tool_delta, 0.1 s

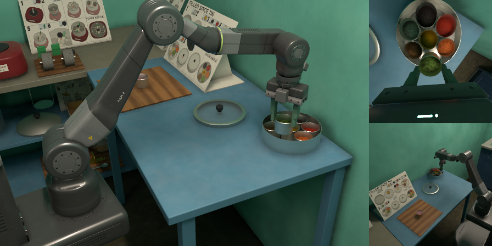R 276 633 1048, -1 100 0, 81 0 -59, 55. Base. Camera 743, -2 52 86, 100 4 0

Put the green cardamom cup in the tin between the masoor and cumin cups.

R500501504500500501490 B500500500
